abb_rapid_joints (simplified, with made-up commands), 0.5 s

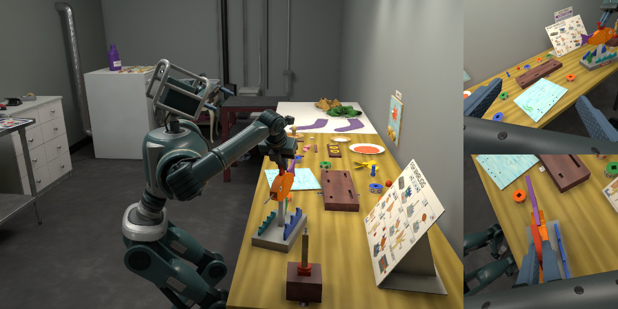R joints 4 106 27 107 -46 83 -29, 376 -320 248, 29 48 -83, 85 -53 -1, 7. L joints -19 70 91 126 -47 83 -28, 253 327 341, 69 -67 -27, -71 -55 -44, 110. Torso joints 246. Base. Camera 70 -1534 709, 11 94 -32, 99 -12 -3
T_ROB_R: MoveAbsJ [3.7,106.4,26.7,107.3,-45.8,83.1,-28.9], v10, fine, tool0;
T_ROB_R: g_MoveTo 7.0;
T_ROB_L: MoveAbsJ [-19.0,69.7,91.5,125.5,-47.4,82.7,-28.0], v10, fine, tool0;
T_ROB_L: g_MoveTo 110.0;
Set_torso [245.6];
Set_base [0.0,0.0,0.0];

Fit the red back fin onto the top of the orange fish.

T_ROB_R: MoveAbsJ [6.1,102.5,25.5,110.1,-48.8,83.2,-28.0], v40, fine, tool0;
T_ROB_R: g_MoveTo 0.3;
T_ROB_L: MoveAbsJ [-19.0,69.8,91.5,125.5,-47.4,82.7,-28.0], v10, fine, tool0;
Set_base [0.1,0.1,0.0];
